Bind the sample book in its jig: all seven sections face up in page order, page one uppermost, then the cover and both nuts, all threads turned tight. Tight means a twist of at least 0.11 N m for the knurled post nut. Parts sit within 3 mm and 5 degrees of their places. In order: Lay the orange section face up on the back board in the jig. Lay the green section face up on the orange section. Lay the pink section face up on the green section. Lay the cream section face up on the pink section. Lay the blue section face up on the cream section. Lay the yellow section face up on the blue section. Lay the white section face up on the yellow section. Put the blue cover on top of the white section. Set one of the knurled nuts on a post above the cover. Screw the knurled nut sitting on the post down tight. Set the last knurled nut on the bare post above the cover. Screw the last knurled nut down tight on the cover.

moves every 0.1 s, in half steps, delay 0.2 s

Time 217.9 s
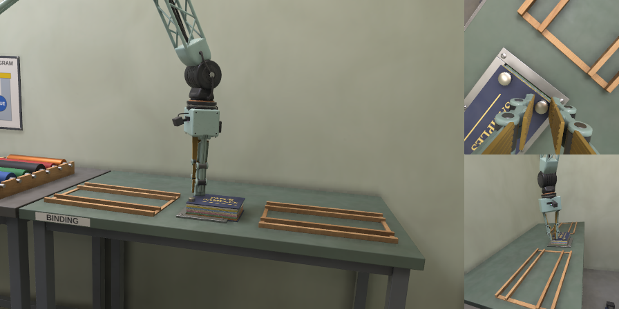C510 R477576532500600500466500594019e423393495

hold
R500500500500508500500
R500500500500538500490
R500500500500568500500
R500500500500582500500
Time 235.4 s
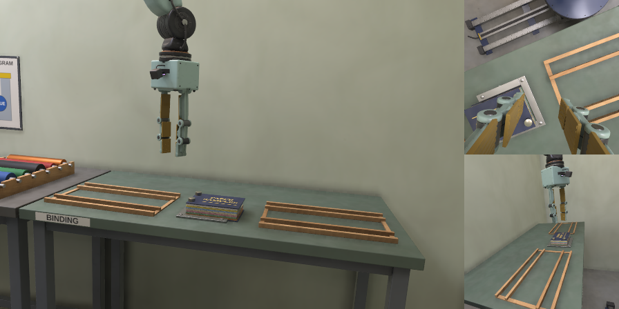C510 R459543519500600500425500566056e395369477

done
